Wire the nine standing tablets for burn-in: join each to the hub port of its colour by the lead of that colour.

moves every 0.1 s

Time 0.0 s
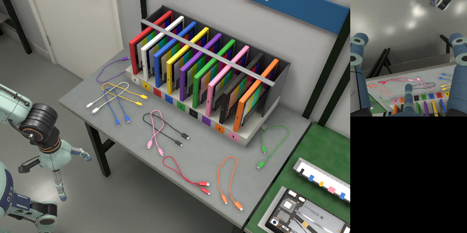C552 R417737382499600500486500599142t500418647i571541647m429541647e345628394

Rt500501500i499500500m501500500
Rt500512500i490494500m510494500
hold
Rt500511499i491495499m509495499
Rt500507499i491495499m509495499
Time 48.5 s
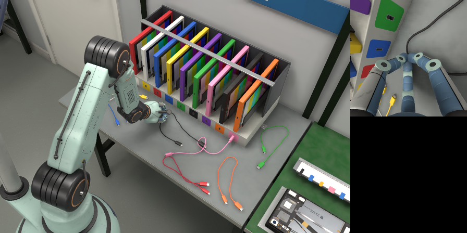C552 R488798487544573552453569444000t500492650i507502648m494502648e456668435

Rt500525485i474487481m526487480
Rt500533477i465482468m535482468
Rt500533477i466481468m535481467
hold
Rt500532477
R500501500
R499497500
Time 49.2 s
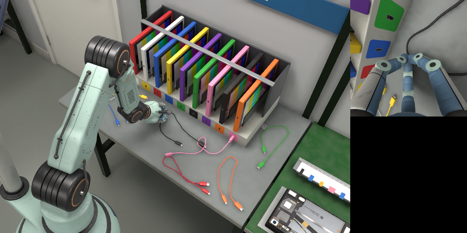C552 R488799488544573552453569444000t500494649i505502647m495502647e456668435

R498490500
R495479501
R491472501
R485468503
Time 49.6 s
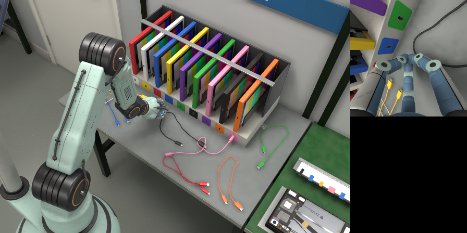C552 R486791488544573552453568444000t500494648i505502647m495502647e453662431

R481467506
R476469509t500502498i499500499m502500499
R472473511t500501498m501501499
R466478512i498500499m502500499
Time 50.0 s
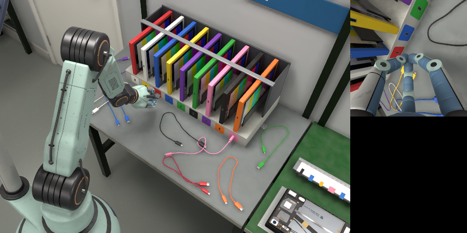C552 R476777491544573552453568444000t500492648i506504648m493503648e444652425

R463484512t500504497i495498497m505498497
R461492513t500506497i493497497m507497496
R462500513500500501500t500506497
R464510512
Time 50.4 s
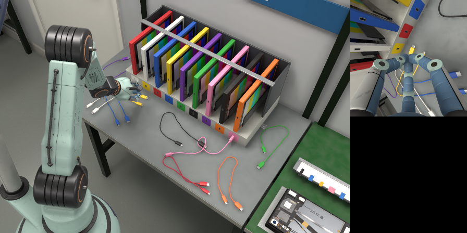C552 R459773496544573552453568444000t500492648i506504648m494503648e434650425

R467519510
R473528508
R480534507
R487535505i494497496
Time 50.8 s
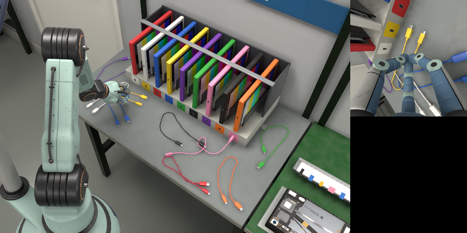C552 R447785500544573552453568444000t500492648i506504648m493503648e428659435

R493531502
R497524500
R500515500
R501508500m506498497
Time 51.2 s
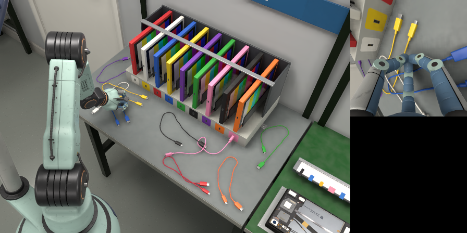C552 R446795501544573552453568444000t500493648i506504647m494503647e426667441

Rt500505497i495497497
hold
hold
R500494500t500504498i496498498m504498497
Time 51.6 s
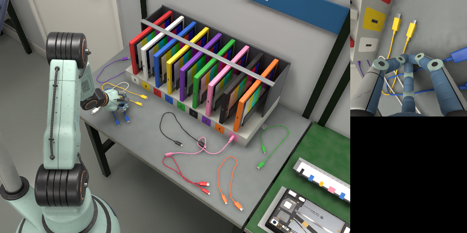C552 R446796501544573552453568444000t500493647i506504647m494504647e426668441

R500489500499499500500t500499499i501501499m499501499
R503488498497496501500t500493499i506504499m494504499
R508490497495493501500t500491500i508505500m492505500
R512490495492489502500t500493500i506504500m494504500
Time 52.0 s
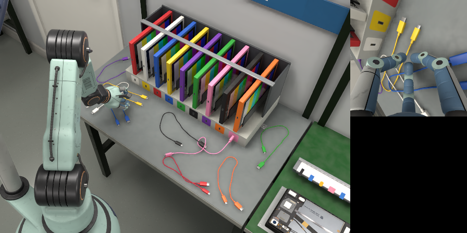C552 R448791500539577551457564437012t500485647i512507646m488507647e429663438

R514489493490486502500t500497500
R515488492490485502500i501500500m499500500
R516489491490485502500t500501500
R516491491491484502500
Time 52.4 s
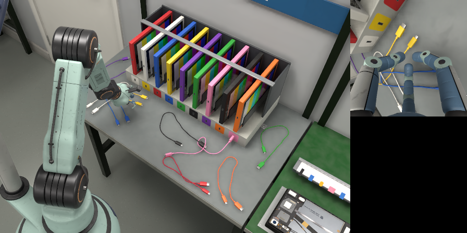C552 R454786496526585546472552420016t500484647i514508646m486508647e437656430

R516493491491484503500m501500500
R516495489492484503500t500501500i499499500m501499500
R516495489493483503500
R516497487493483503500
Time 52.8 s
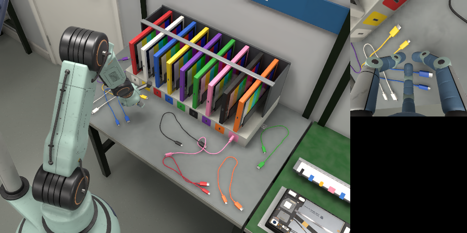C552 R460784491511591541491542410014t500485647i513507646m487507647e445652425

R516498487494483504500
R517500486495482504500
R517501485496482504500
R516501484497483505500
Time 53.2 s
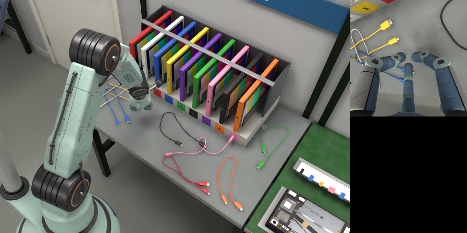C552 R467784485495594535513535407013t500486647i513507646m487507647e452651421

R515501484498483505500
R516502484499482505500
R516502484500481505500
R515502483501482504500
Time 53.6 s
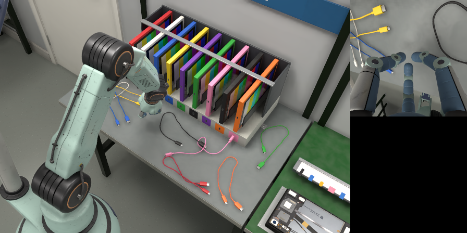C552 R473785478479593531535536414013t500486647i513507646m487507647e460653419

R515502483501482504500
R515502483502482504500
R516501483502482504500
R515501482502482505500
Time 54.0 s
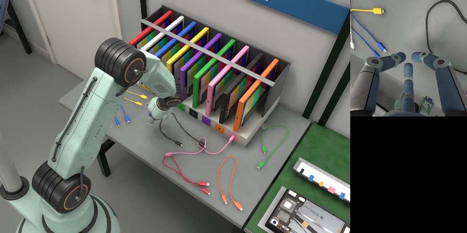C552 R479785470465590526554542427013t500486647i513507646m487507647e468656417

R515502482502483505500
R515502482503483504500
R515502481503482504500
R515502481503482504500
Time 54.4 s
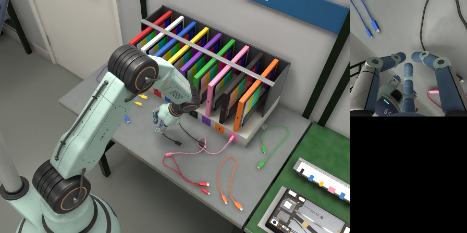C552 R485786462453586519568549446013t500486647i513507646m487507647e476661415

R515502480503482504500
R514502481503483505500
R515502481504483505500
R515502481504483505500
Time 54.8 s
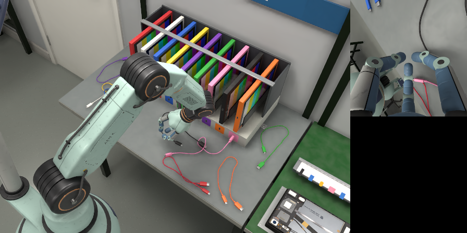C552 R491786453443582510576557468013t500486647i513507646m487507647e483667414

R515501481504483505500
R514501482504483505500
R514502482504482505500
R515502482504482505500
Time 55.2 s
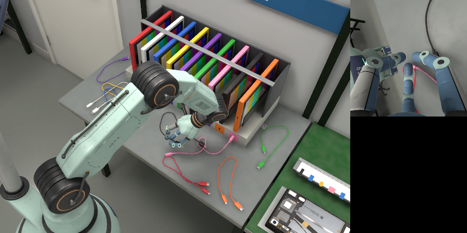C552 R497787445436577500576564492013t500486647i513507646m487507647e489673413

R514502482504484505500
R511501485503486504500
R509502489502489503500
R504511494501494502500
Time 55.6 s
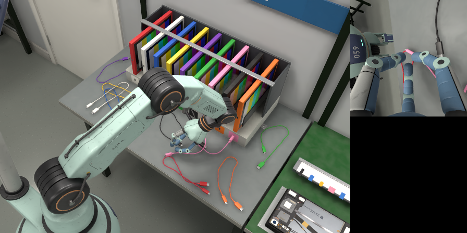C552 R502788439432573491572568509013t500486647i513507646m487507647e493679412

R500520498
R499520500
R499514500
hold
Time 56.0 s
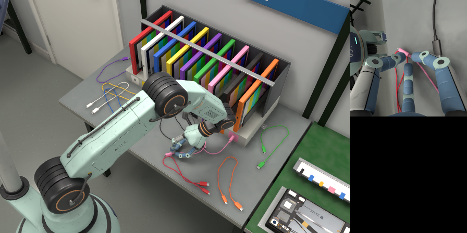C552 R502795439432573490572569510013t500486647i513507646m487507647e495684414

R500502500
hold
hold
Rt500495500
hold
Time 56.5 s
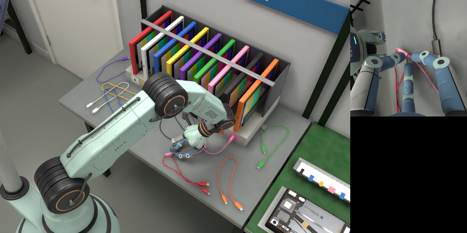C552 R502795439432573490572569510015t500483647i513507646m487507647e495685414

hold
Rt500499500
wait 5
R499500500
R497500500500498501500
R495501499500497502500
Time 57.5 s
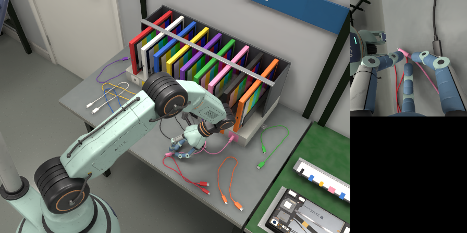C552 R501795439432572489572569511016t500481647i513507646m487507647e495685414

R494501499500497502500
R495501499500498502500
R496502499
R496503499
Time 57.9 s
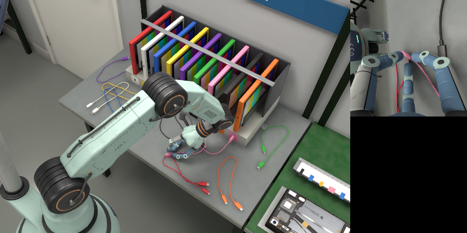C552 R499796438430571487569571513016t500481647i513507646m487507647e495686415

R497504499
R498504499
R499504500
R500503500
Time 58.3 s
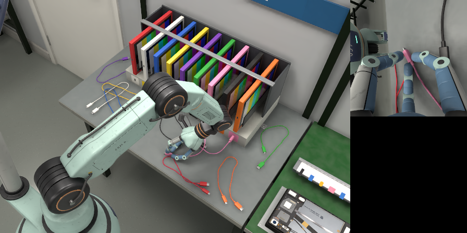C552 R498797438430570487569571513016t500481647i513507646m487507647e495686415

R500502500
R500503500
R500503500
R500503500
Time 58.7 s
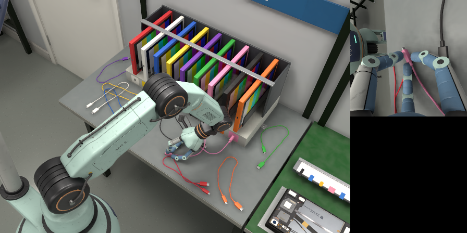C552 R498798438430571487569571513015t500481647i513506646m487505646e495687415

R499504500
R500500500
R499499500m500504501
Rm500503501
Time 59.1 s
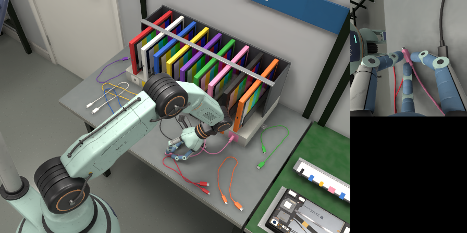C552 R498798438430571487569571513015t500481647i512506646m487505646e495687415

hold
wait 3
R500501500500499500500t500505500i497499501m505499500
R500502501
R500503501t500505500i496499500m505499500
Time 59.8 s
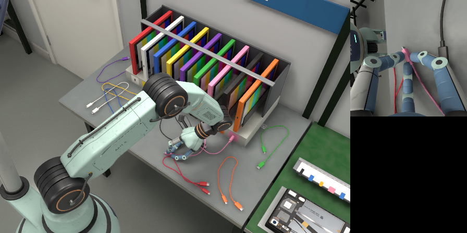C552 R498798438430571487569571513010t500484647i511505646m489504646e495687416

Rt500505500i495499500m505499500
Rt500505500i500502500m500502500
Rt500505500
Rt500506497i491498496m509497496
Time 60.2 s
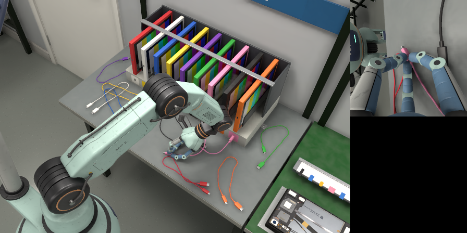C552 R498798438430570487569571513005t500489647i510504646m490503646e495687416

R500502500i491497496
hold
hold
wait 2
R500499500
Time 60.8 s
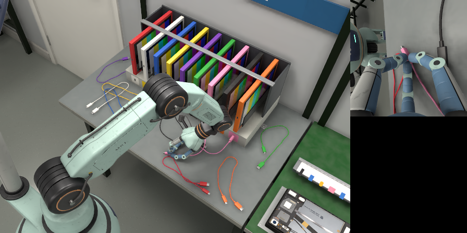C552 R498798438430570487569571513003t500489646i509503646m492503646e495688416

R500496500
R499492500
R500487500
R500483500
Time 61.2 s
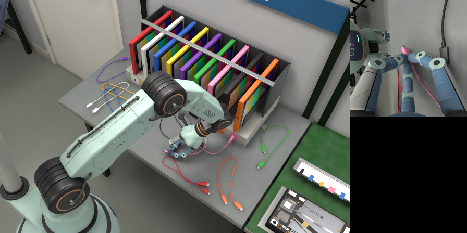C552 R498794438430571487569571513003t500490646i509503646m492503647e494685415

R500482500499500500500
R500488500
hold
hold
hold
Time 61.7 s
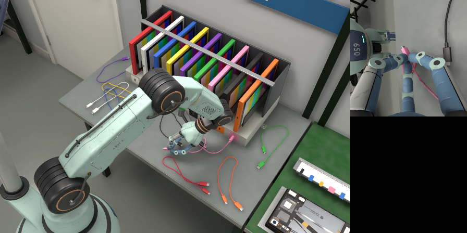C552 R498790438430571486569571513003t500490646i509503646m492503647e493681414

R500496500
R500493501
R501493502501504500500
R503494503501509500500
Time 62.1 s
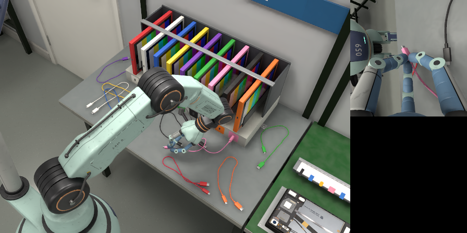C552 R498788439430571488570571512003t500490646i509503646m492503647e493680414

R504494504501514500500
R504494505501518499500
R505493505501519499500
R505493505501518500500
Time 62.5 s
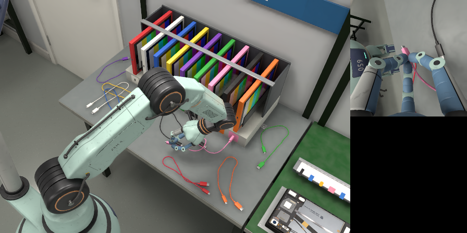C552 R500785441430571506571570495003t500490646i509503646m492503647e493675409

R505493505501519500500
R505493505501519500500
R504493505502518500500
R505492505502519500500
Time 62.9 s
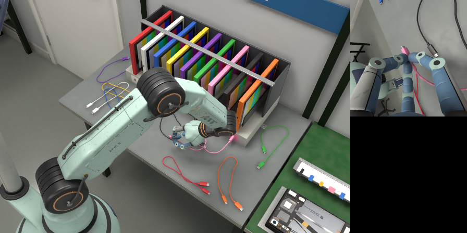C552 R502782444435571526567570477003t500490646i509503646m492503647e493670404

R505492505501519500500
R506492505501518500500
R506492506501518500500
R506492506501519501500
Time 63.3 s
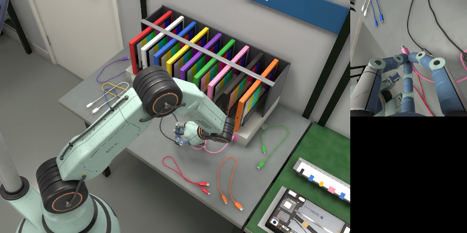C552 R505779447445571544558571460003t500490646i509503646m492503647e491665400

R506492506501519501500
R506492506500519500500
R506492506500518500500
R506492506501518501500
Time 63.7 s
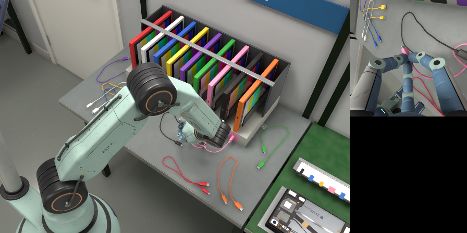C552 R508775450459570558544571445003t500490646i509503646m492503647e488659397

R507491506501518501500
R507491506501519500500
R507491506501519500500
R507491506500519501500
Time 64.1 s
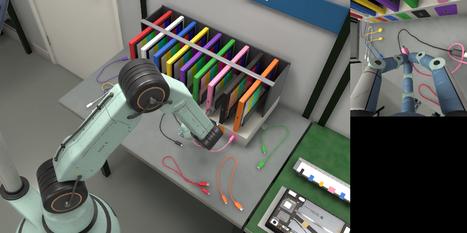C552 R511771453476569568527572436003t500490646i509503646m492503647e483654395

R507490506500519501500
R507490505500518501500
R507490505500519501500
R507490505501519501500
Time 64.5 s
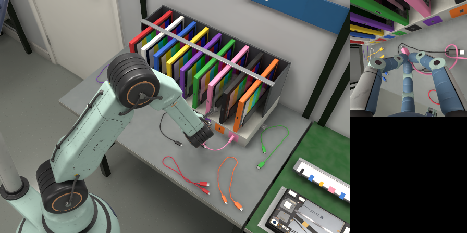C552 R515767455495569572506572431003t500490646i509503646m492503647e477649394

R507489505501519501500
R508490505500518501500
R508489505500518502500
R507489505501518502500
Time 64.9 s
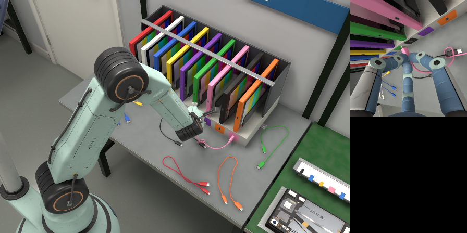C552 R519763458514569571486573433003t500490646i509503646m492503647e471645394

R506491504501516501500
R506493504500512501500
R509499510
R512503517500502500500
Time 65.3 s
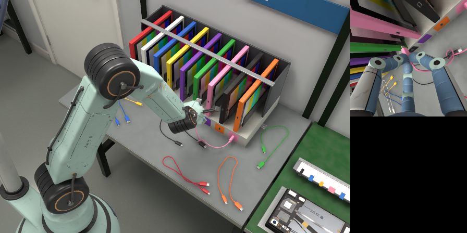C552 R522760460525569568473573437003t500490646i509503646m492503647e467643395

R510504516
R505502511
R501500505
R500499502
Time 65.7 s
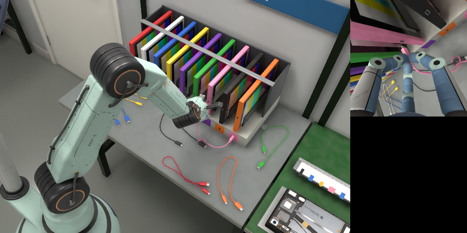C552 R525761465525569568473573437003t500490646i509503646m492503647e469645398

hold
R500500500
hold
R498500497
R496500494500499500500
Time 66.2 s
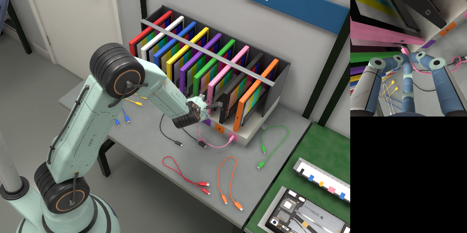C552 R525761465525569568473573437003t500490646i509503646m492503647e469645398

R495503493500496500500
R496507493500492499500
R497509493500487499500
R496511491499483499500
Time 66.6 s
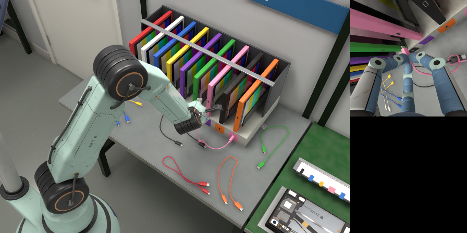C552 R523764462518568571481573434003t500490646i509503646m492503647e472646397

R495512490499482499500
R495512490500482499500
R495511490500482499500
R495511490500482499500
